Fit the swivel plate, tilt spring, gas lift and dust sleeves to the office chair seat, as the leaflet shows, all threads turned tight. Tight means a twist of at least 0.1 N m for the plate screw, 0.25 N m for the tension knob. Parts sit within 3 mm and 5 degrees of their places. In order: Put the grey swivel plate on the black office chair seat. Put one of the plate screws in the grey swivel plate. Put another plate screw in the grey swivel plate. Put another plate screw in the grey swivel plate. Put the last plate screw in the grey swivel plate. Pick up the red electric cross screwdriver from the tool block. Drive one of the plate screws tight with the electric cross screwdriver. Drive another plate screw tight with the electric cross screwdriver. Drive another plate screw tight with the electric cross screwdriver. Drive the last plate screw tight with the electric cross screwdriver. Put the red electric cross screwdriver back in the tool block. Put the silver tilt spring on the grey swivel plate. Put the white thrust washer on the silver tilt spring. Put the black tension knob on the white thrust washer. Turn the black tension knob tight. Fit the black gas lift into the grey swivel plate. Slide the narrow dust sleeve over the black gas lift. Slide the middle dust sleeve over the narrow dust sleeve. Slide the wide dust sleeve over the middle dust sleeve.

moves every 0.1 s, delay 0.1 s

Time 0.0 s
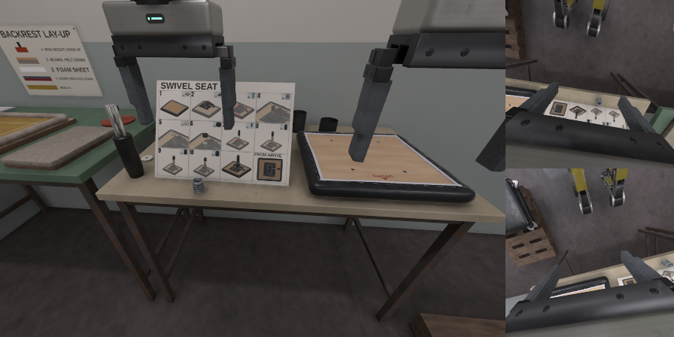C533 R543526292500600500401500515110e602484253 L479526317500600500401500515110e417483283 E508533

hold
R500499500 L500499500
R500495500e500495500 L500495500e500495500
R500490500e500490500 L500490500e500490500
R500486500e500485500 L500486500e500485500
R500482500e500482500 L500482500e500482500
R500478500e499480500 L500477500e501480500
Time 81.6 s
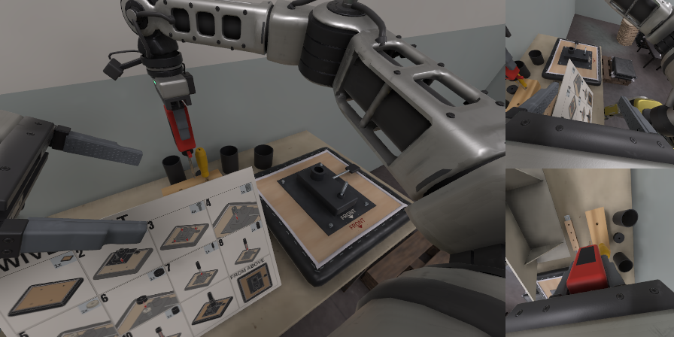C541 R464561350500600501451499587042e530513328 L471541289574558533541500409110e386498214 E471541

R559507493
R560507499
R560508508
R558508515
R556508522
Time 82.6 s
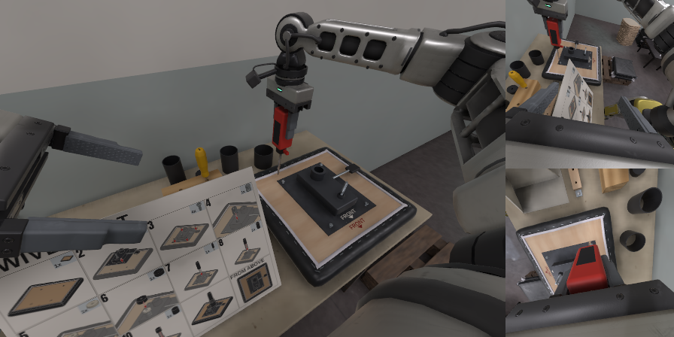C541 R525570364500600500451500587042e583521324 L471541289574558533541500409110e386498214 E471541

R508512505
R502505502500501500500
R500499500
hold
hold
hold
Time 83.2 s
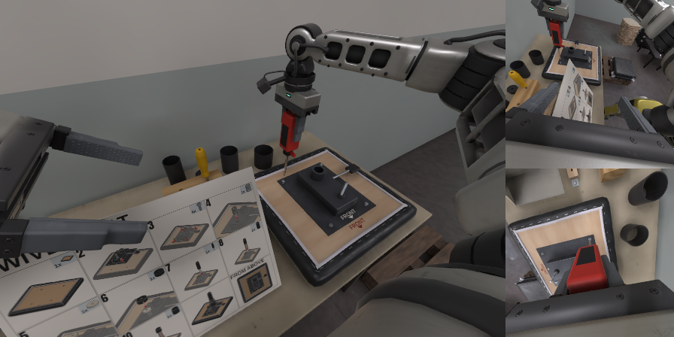C541 R528574367500600500452500588042e586523323 L471542289574558533541500409110e386498214 E471541

R499508500
R499516500
R500516500
R500511500
R500508500
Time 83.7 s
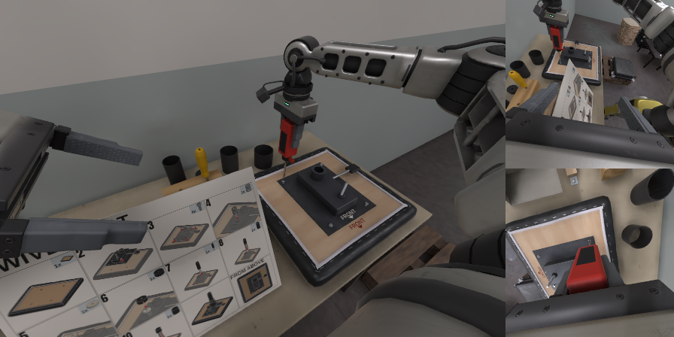C541 R528580367500600500452500588042e586524323 L471542289574558533541500409110e386498214 E471541

R500507500
R500508500
hold
hold
hold
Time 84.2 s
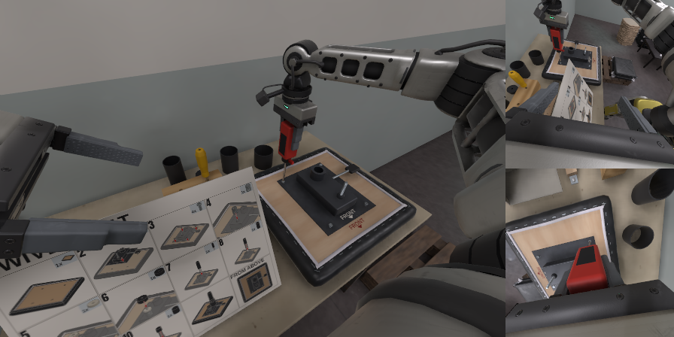C541 R528580367500600500452500588042e585525324 L471542289574558533541500409110e386498215 E471541

hold
R500509500
hold
hold
hold
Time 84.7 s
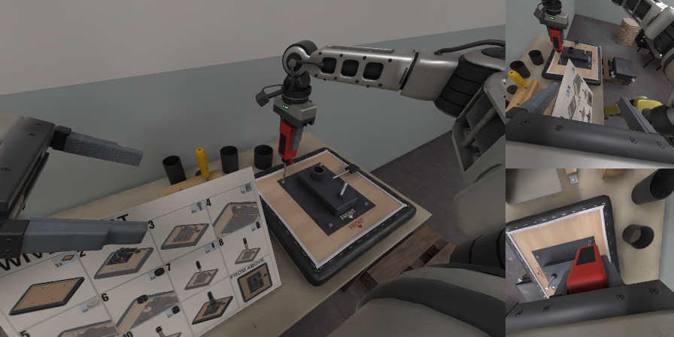C541 R528581367500600500452500588042e585525324 L471542289574558533541500409110e386498215 E471541

hold
R501509500
hold
hold
hold
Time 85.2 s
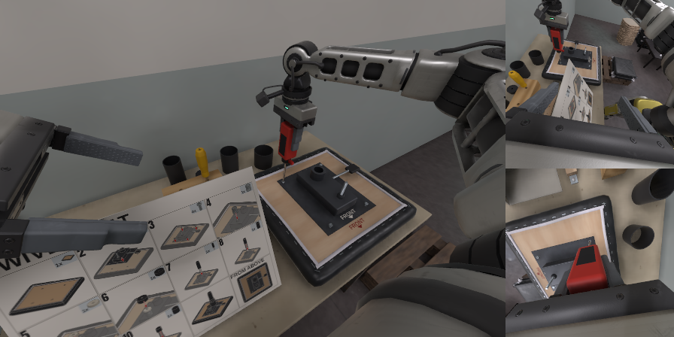C541 R528581367500600500452500588042e585525324 L471542289574558533541500409110e386498215 E471541

R500509500
hold
hold
hold
hold
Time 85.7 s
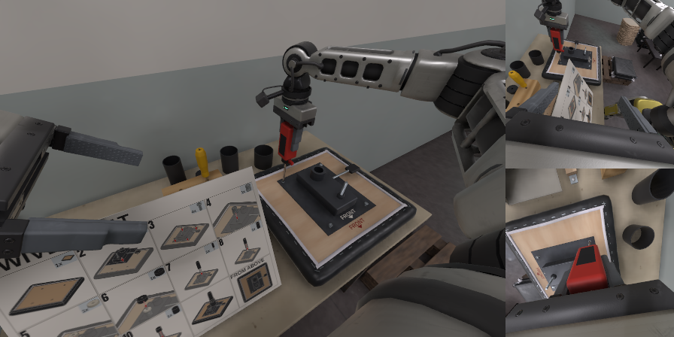C541 R528581367500600500452500588042e585525324 L471541289574558533541500409110e386498214 E471541

R500509500
hold
hold
hold
hold
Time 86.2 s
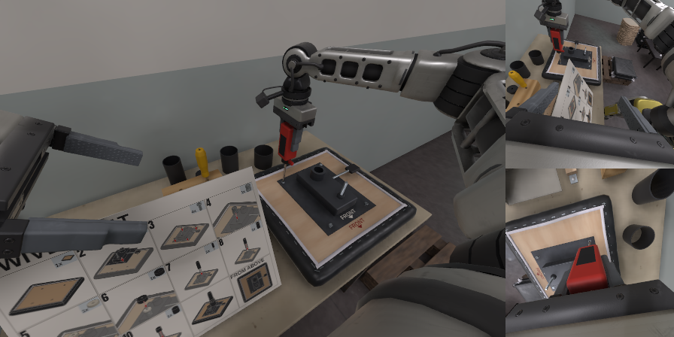C541 R528582367500600500452500588042e585525324 L471541289574558533541500409110e386498214 E471541

hold
hold
hold
hold
hold
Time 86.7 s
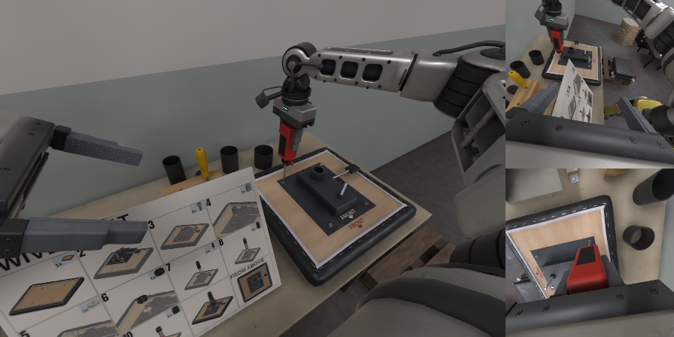C541 R528582367501600500450500587042e585525324 L471541289574558533541500409110e386498214 E471541

hold
R501509500
hold
hold
hold
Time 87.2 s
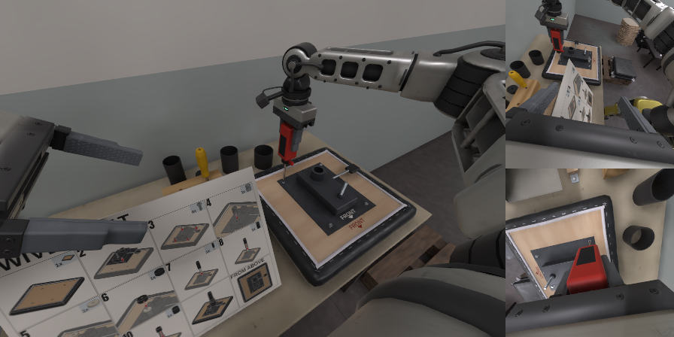C541 R528582367501600500450500586042e585525324 L471541289574558533541500409110e386498215 E471541

hold
hold
hold
R501506500499499501500
R501503500499496501500
R500499500500496501500
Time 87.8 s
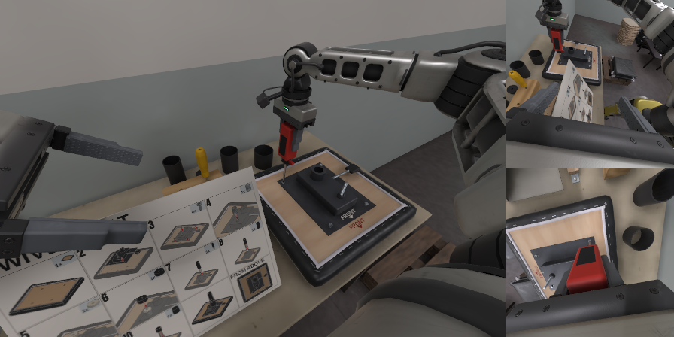C541 R528582367500600500448500586042e586525323 L471542289574558533541500409110e386498214 E471541

R500494500500498500500
R499487500
R500480500
R506473503500501500500
R515470509
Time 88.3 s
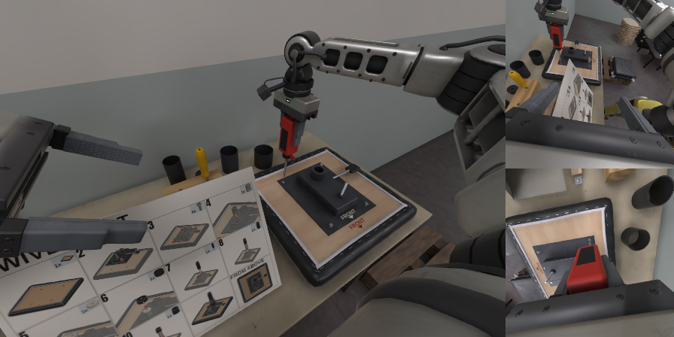C541 R529575367500600500446500584042e586524323 L471541289574558533541500409110e386498214 E471541

R530481517500502500500
R543495525500502500500e511498493
R550501529500502500500
R550500529500502500500
R548501527501502500500
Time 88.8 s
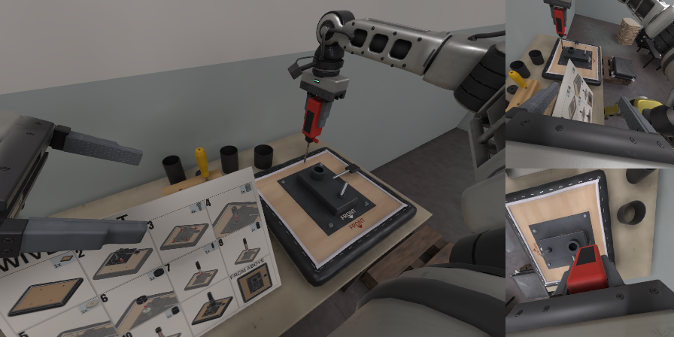C541 R549569379499600499449500586042e590522320 L471541289574558533541500409110e386498214 E471541

R543502524501502499500
R529508516
R514512509
R505509504
R501503501500501500500
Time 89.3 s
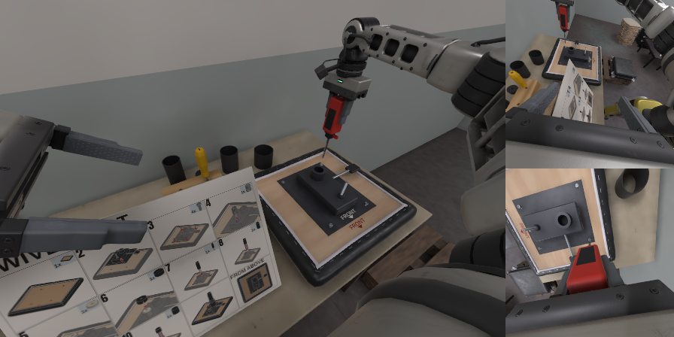C541 R566573388500600500451500587042e590524320 L471541289574558533541500409110e386498214 E471541

hold
hold
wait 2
R499498499
hold
hold
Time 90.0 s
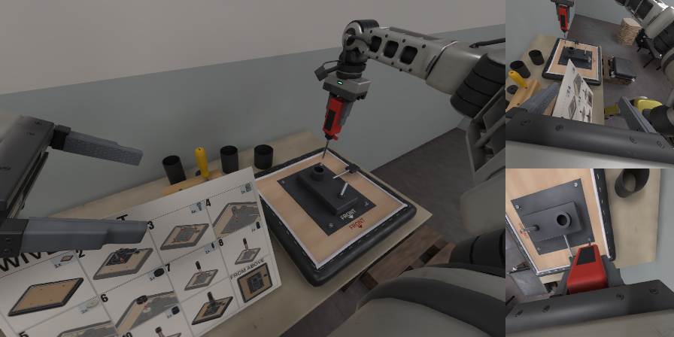C541 R565574388500600500452500588042e590524320 L471541289574558533541500409110e386498214 E471541

R500499500
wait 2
R500508500
R501515500
R501515500
R501511500
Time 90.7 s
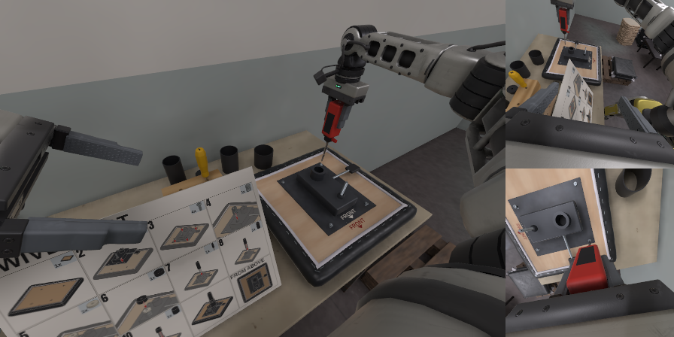C541 R566577388500600500452500588042e590526320 L471541289574558533541500409110e386498214 E471541

R500509500
R500508500
R500507500
hold
hold
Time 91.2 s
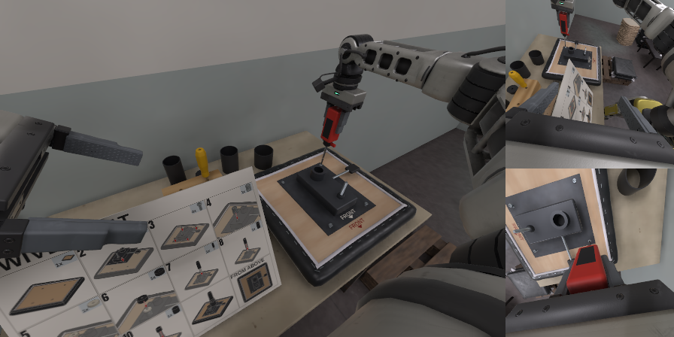C541 R566580389500600500452500588042e590527321 L471541289574558534541500409110e386498215 E471541

R500508501
hold
R500508500
hold
hold
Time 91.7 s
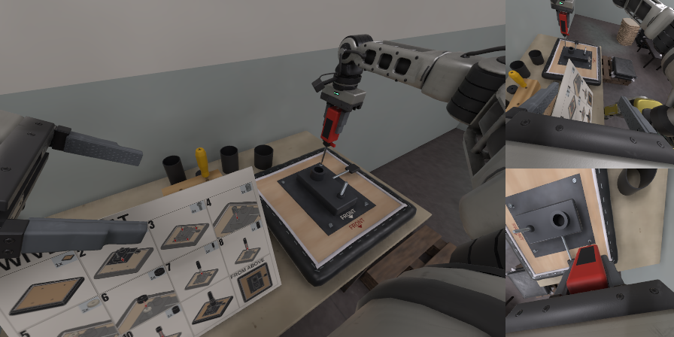C541 R566581388501600500452500588042e590527321 L471542289574558533541500409110e386498215 E471541

R501508501
hold
R500508500
R500508500
hold
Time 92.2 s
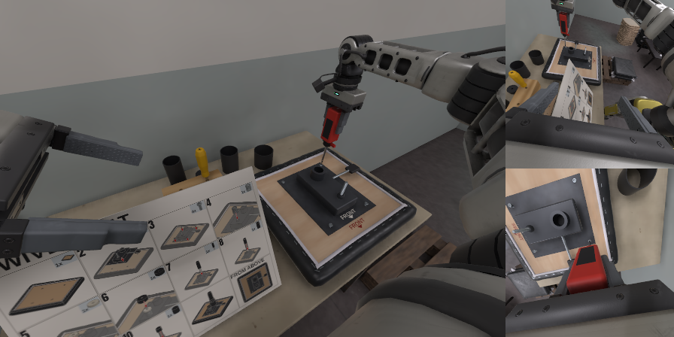C541 R566581388500600500452500588042e590527321 L471541289574558533541500409110e386498215 E471541

R501508501
hold
R500508500
R500508500
hold
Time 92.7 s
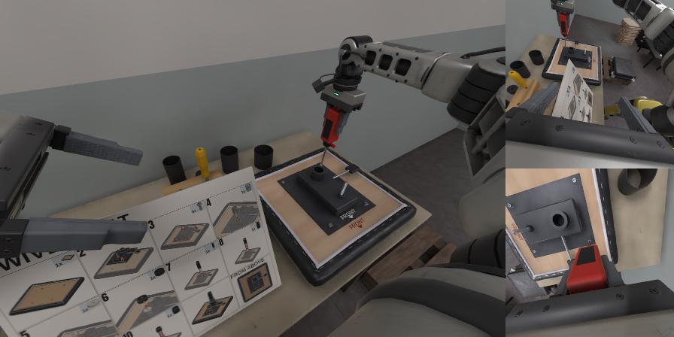C541 R566581388500600500452500588042e590527321 L471541289574558533541500409110e386498215 E471541

R501508501
hold
R500508500
R500508500
hold
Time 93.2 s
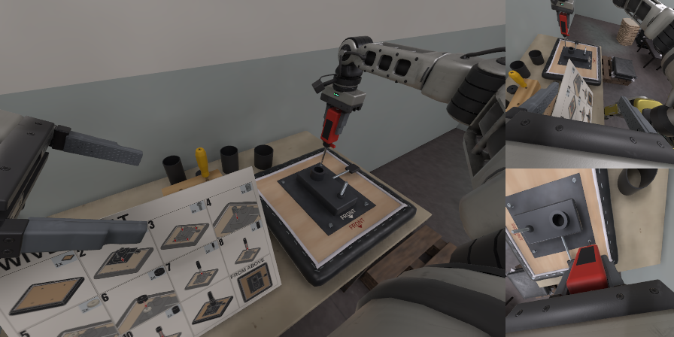C541 R566581388500600500452500588042e590527321 L471541289574558533541500409110e386498214 E471541

hold
hold
hold
hold
hold
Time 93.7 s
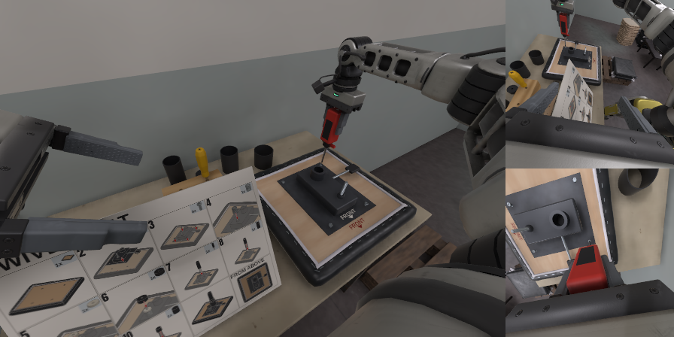C541 R566582388500600500451500587042e590527321 L471541289574558533541500409110e386498214 E471541

hold
R501508501
hold
hold
R501505500500499501500
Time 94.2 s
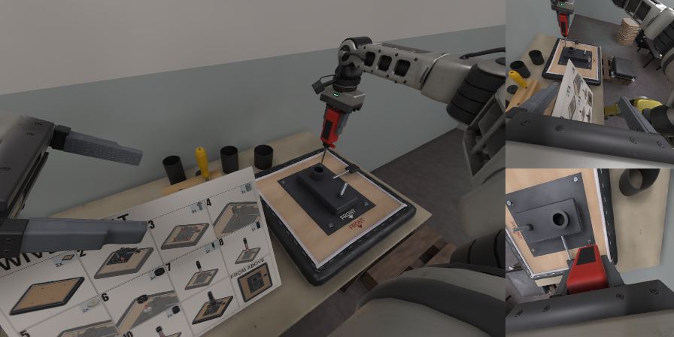C541 R566582389500600500450500586042e590527321 L471541289574558533541500409110e386498215 E471541

R501502500500496501500
R500499500500496500500
R500494500500498500500
R500486500
R500480499
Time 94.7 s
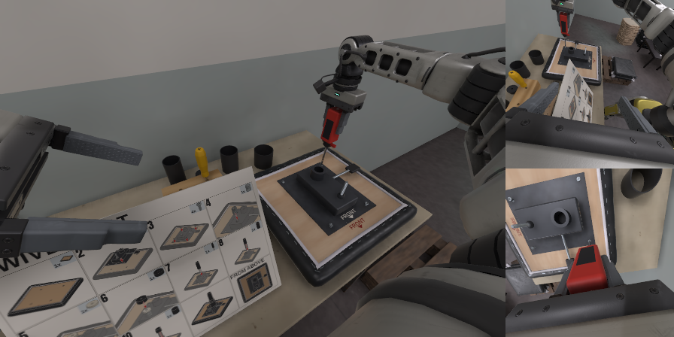C541 R566581388500600500446500584042e590527320 L471541289574558533541500409110e386498214 E471541

R502473495500501500500
R506471488
R513480473500501500500
R520493459500502500500
R524500452
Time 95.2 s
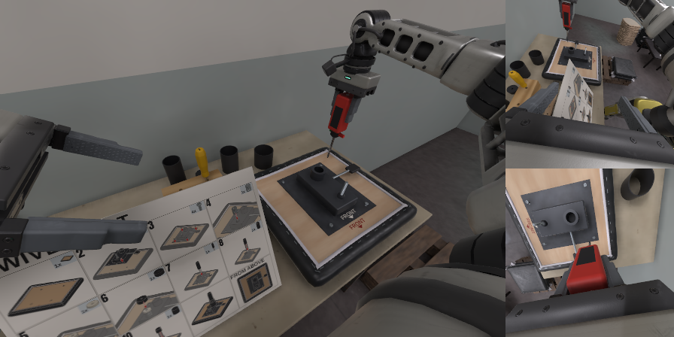C541 R569569382500600500447500585042e596525316 L471541289574558533541500409110e386498214 E471541

R524501451499502500500
R523500451499502500500
R523501452499502500500
R522501454e521518460
R519502459499501500500e516519464
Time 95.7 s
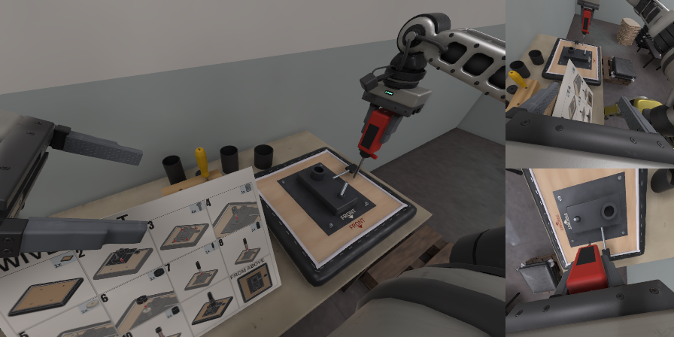C541 R581569356500600501450500587042e615532294 L471541289574558533541500409110e386498214 E471541

R512507473
R506512487499501501500
R502510495
R501503499500500500500
hold
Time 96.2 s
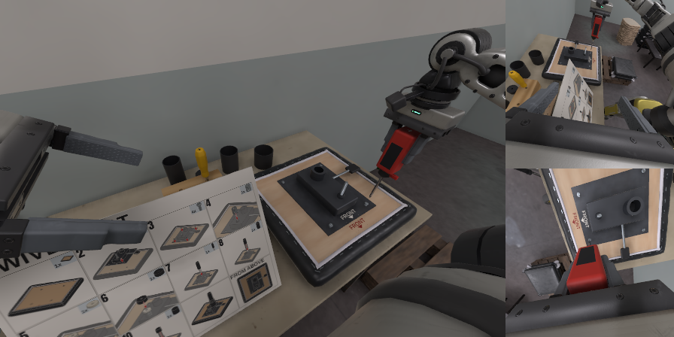C541 R587573343499600500452500587042e620539282 L471542289574558533541500409110e386498214 E471541

hold
hold
hold
R500508499
R501516500
R501516500
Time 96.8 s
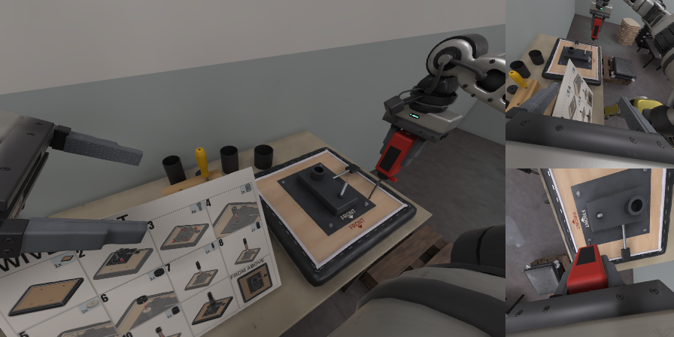C541 R588576343500600500451500587042e620539281 L471541289574558533541500409110e386498214 E471541

R500511500
R500509499
R500508500
hold
R500508500
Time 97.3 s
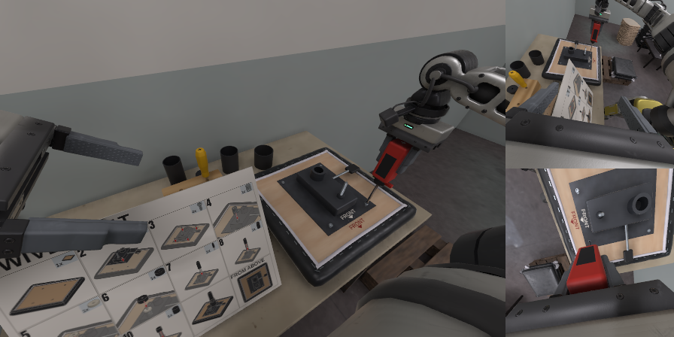C541 R588580344500600500451500587042e621539281 L471542289574558534541500409110e386498215 E471541

hold
hold
R501508500
hold
R501508500
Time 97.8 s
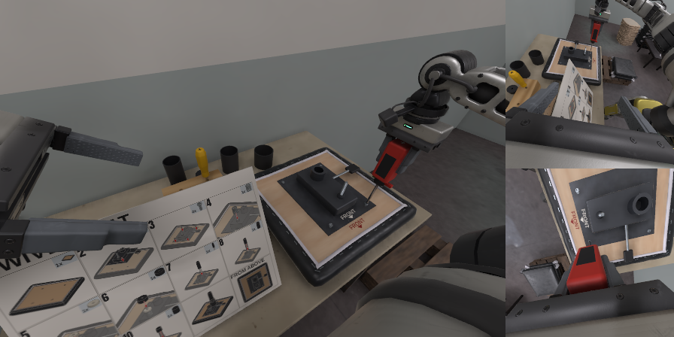C541 R588581343500600500451500587042e621539281 L471542289574558533541500409110e386498215 E471541

hold
R500508500
R500508500
hold
R501508500
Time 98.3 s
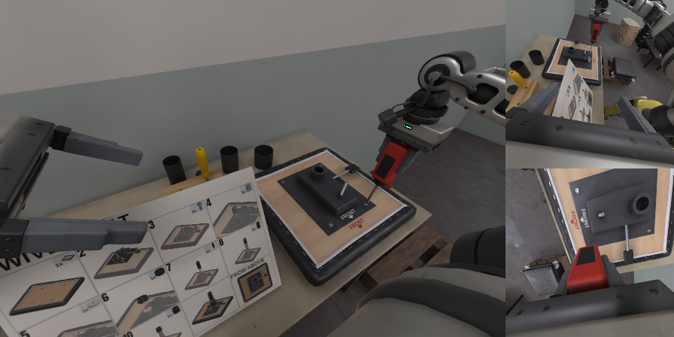C541 R588581343500600500451500587042e621539281 L471542289574558533541500409110e386498214 E471541

R501508500
hold
R500508500
R500508500
hold
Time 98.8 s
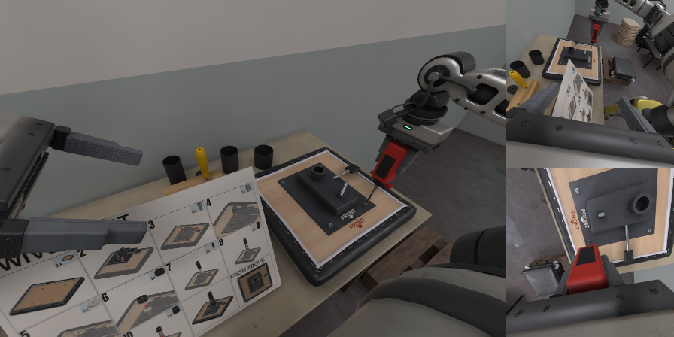C541 R588581343500600500451500587042e621539281 L471542289574558533541500409110e386498215 E471541

R501509500
hold
hold
hold
hold
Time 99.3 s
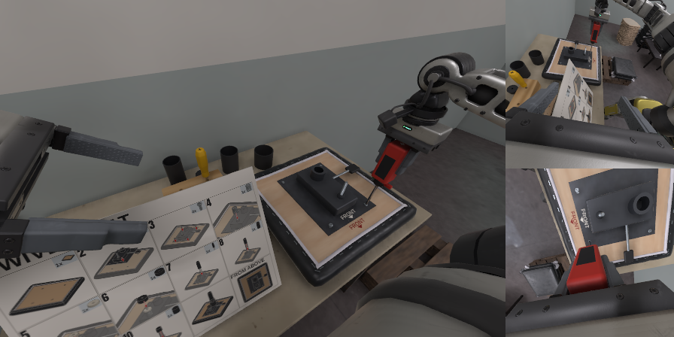C541 R588581343500600500451500587042e621539280 L471542289574558533541500409110e386498214 E471541

hold
hold
R500508500
hold
hold
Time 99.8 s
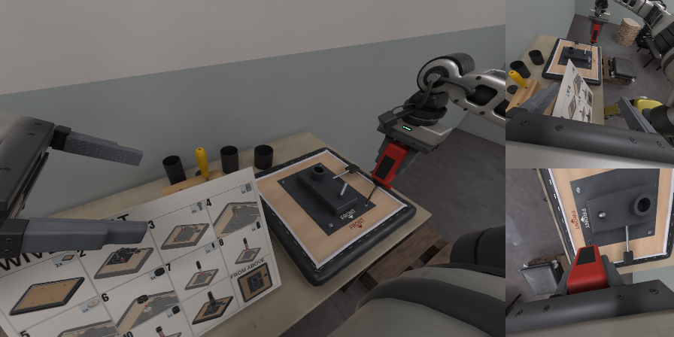C541 R588582343500600500449500586042e621539281 L471541289574558533541500409110e386498214 E471541

hold
R501505500500499501500
R501502500500496501500
R501499500
R500494500500499500500
R500487500
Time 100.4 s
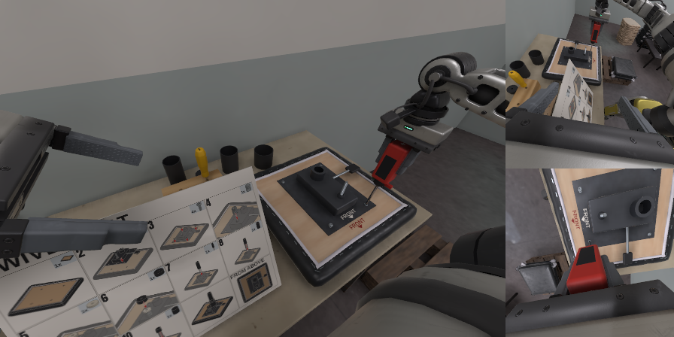C541 R588581343500600500446500584042e620539280 L471541289574558533541500409110e386498214 E471541

R499480500e498502505
R495474498
R488471494500501500500
R474481485500502500500
R461494477500502500500
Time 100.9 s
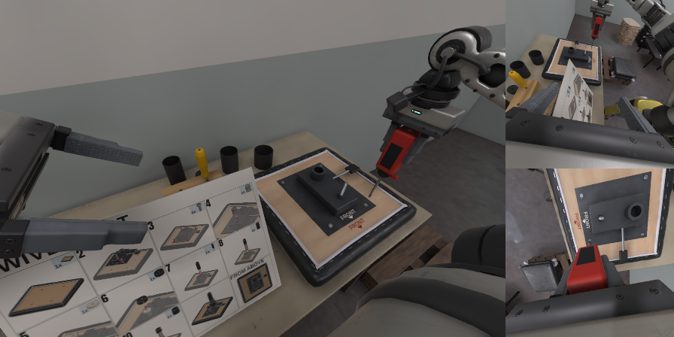C541 R585571342500600500447500585042e620539282 L471542289574558533541500409110e386498214 E471541

R455500474499502500500
R454501474499503500500
R456501476
R462502479500502501500
R475507486
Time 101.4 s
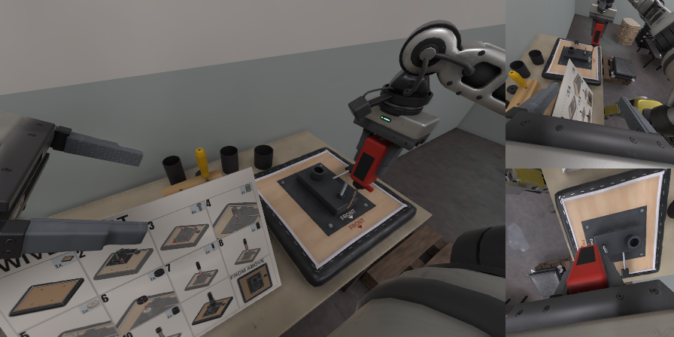C541 R562570329501600500450500587042e618535288 L471542289574558533541500409110e386498214 E471541

R488512493
R496509497
R499503499
hold
hold
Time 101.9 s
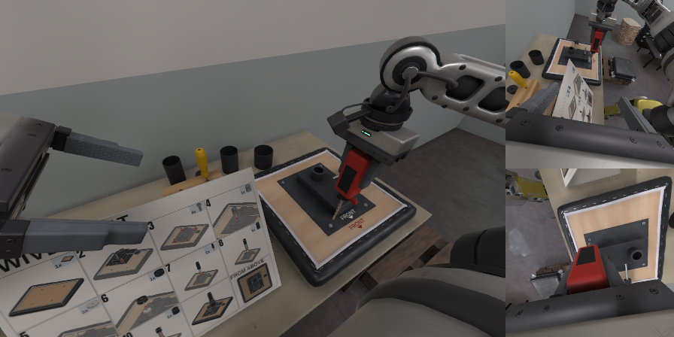C541 R555574325500600500451500587042e617534290 L471542289574558533541500409110e386498214 E471541

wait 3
R500500501
hold
R500499500
hold
hold
R501507499
R502515499e501506495
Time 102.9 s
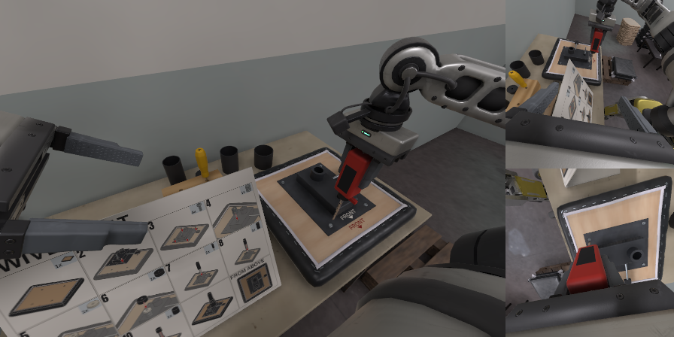C541 R555574325500600500451500587042e617534290 L471542289574558533541500409110e386498214 E471541

R501515500
R500511500
R500509499
R500508500
R500508500
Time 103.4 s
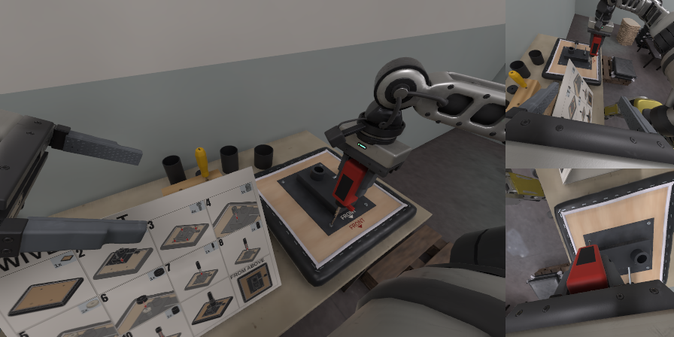C541 R556580325499600500451500587042e618535289 L471541289574558533541500409110e386498214 E471541

hold
hold
R501509500
hold
hold
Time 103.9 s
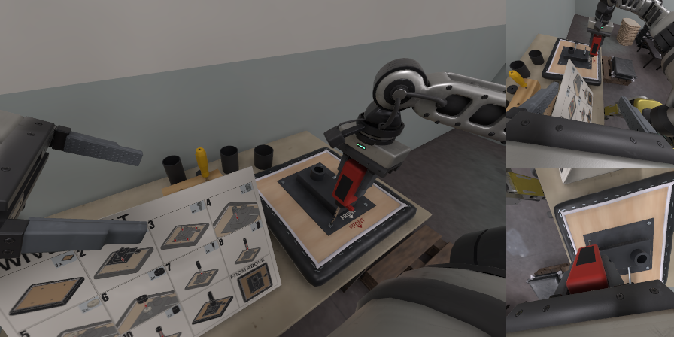C541 R556580325500600500451500587042e618535289 L471542289574558533541500409110e386498215 E471541

hold
R500508500
hold
hold
R501509500
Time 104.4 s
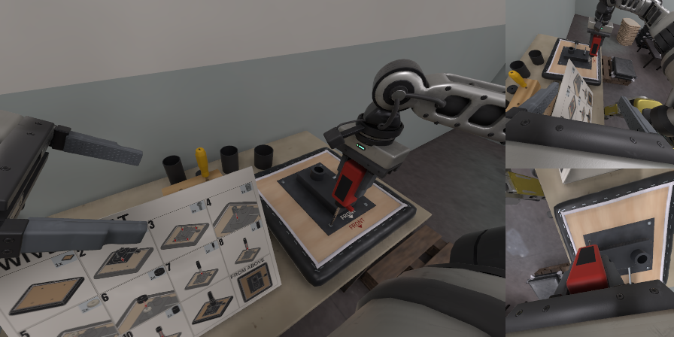C541 R556581325500600500451500587042e618535289 L471541289574558533541500409110e386498215 E471541

hold
hold
hold
hold
R501509500
